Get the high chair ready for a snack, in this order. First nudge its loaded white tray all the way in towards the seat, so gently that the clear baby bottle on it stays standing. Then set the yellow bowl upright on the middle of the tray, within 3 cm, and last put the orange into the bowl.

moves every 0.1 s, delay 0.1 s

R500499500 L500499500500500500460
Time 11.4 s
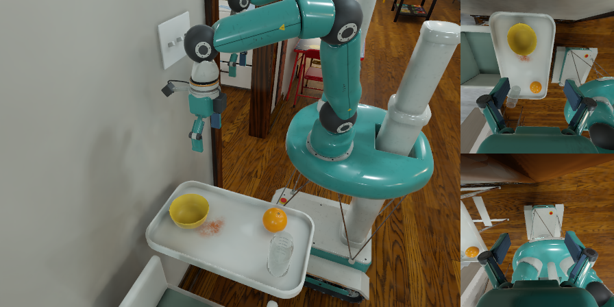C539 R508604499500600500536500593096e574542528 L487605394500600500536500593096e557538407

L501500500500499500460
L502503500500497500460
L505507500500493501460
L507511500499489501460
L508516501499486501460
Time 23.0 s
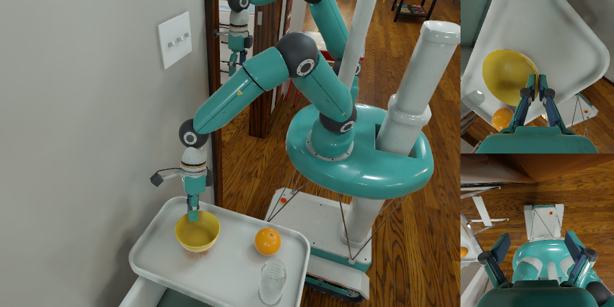C539 R508604499500600500536500593096e573542528 L481653371494596473469524592005e540551399

L528506490
L516506494
L507504497
hold
hold
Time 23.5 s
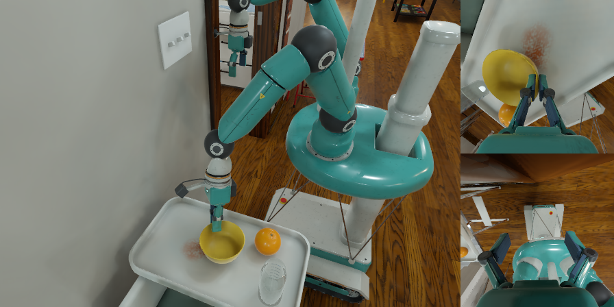C539 R508604499500600500536500593096e574542528 L492657367495596473469524592005e544550397

hold
L500500500
L500502500
L500506500
L500508500
L501507500
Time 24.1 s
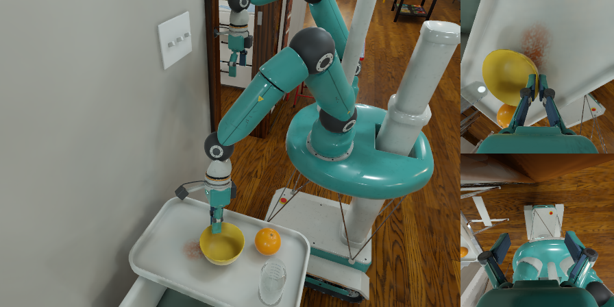C539 R508604499500600500536500593096e574542528 L491659367495596473469524592005e543550397

L501504500500500500524
hold
L500500500
hold
hold
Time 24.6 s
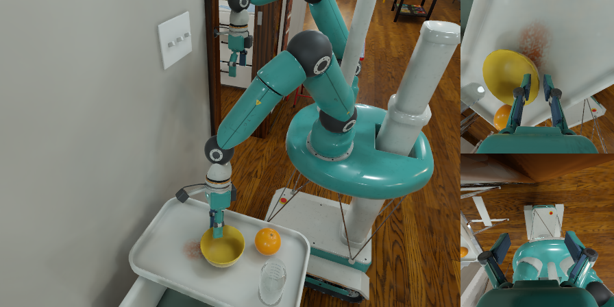C539 R508604499500600500536500593096e574542528 L491661367495596473469524592030e542552396

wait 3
L501495501
L501489502500500500540
L502479505500500500540
L505472507500500500540
L515471503502500500540
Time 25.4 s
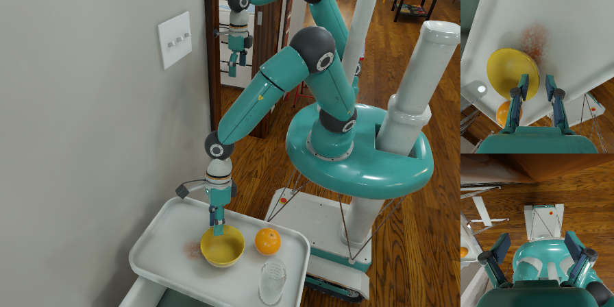C539 R508604499500600500536500593096e573542528 L492655369495596473469524592041e546547399

L527475497505500500540
L537485491507500500531
L543493487508499500500
L545498484508499500500
L543500484508500500500
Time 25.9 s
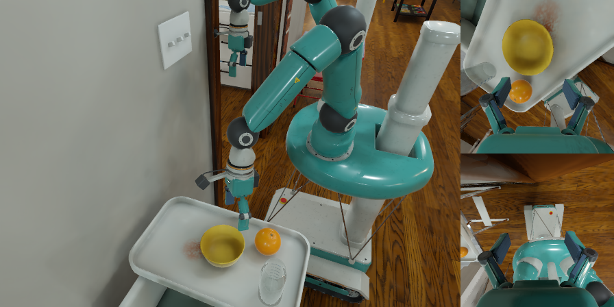C539 R508604499500600500536500593096e573542528 L507646366494598482469515594092e559541400

L538502487507500500500
L531504490505500500500
L521504493504500499500
L513503496
L506501498
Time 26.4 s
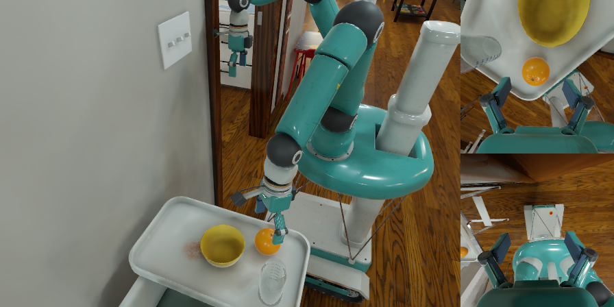C539 R508604499500600500536500593096e574542528 L526648359494600494468504595092e565539400

hold
L500499499500500500500
hold
hold
L500504500
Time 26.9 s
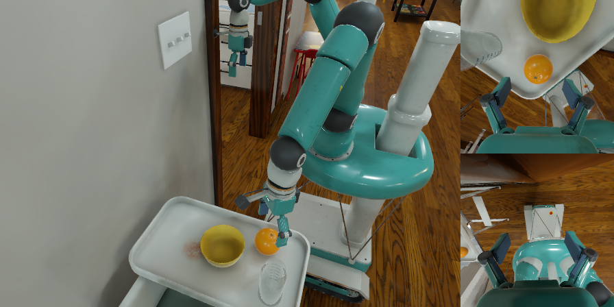C539 R508604499500600500536500593096e574542528 L527649359494600494468504595092e565539399

L500511500
L499519499
L499523499
L499521499
L499515499500500500471
